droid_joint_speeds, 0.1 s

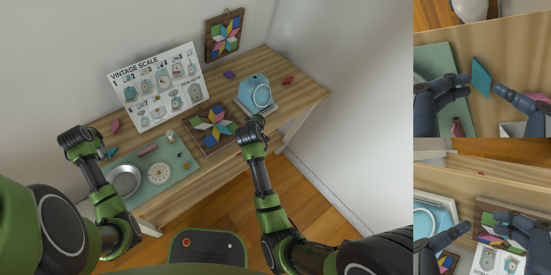R joints -17 1 108 -39 -63 -115, 593 -139 891, 42 7 -90, -73 62 -29, 33, tips 0 -26 130, 12 25 131, -12 25 131. L joints 38 3 104 10 -68 166, 459 494 841, 0 0 -100, 91 41 0, 33, tips 0 26 130, 12 -25 131, -12 -25 131. Torso joints 630. Base. Camera 101 6 1621, 51 4 -86, 7 -100 0

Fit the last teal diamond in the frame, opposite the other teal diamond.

[0.00, 0.00, 0.00, 0.00, 0.00, 0.00, 0.74, 0.000, 0.000, 0.000, 0.000, 0.000, 0.000, 0.000, 0.000, 0.000, 0.01, -0.04, -0.10, 0.02, 0.14, -0.03, 0.74, 0.000, 0.000, 0.000, 0.000, 0.000, 0.000, 0.000, 0.000, 0.000, 0.000, 0.000, 0.000, 0.00]
